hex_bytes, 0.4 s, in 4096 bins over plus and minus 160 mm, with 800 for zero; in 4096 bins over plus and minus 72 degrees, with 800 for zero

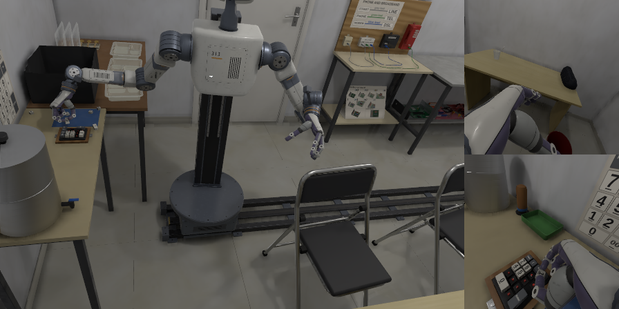R -631 898 1245, 34 87 -35, -73 2 -68, 4, tips 18 33 107, 18 59 108, 7 45 63, -10 43 56, -22 42 51. L 339 680 950, -60 56 -57, -65 7 76, 96, tips 15 12 123, 21 -106 124, 4 -106 125, -13 -107 122, -28 -104 102. Base. Camera 955, 8 62 78, 99 -13 0

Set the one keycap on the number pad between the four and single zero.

97D7EC9119C77EF4ADFFF800800800800800800800800800800800800800800800800800800800800800000800800800800800800800800800800800800800800800800800800
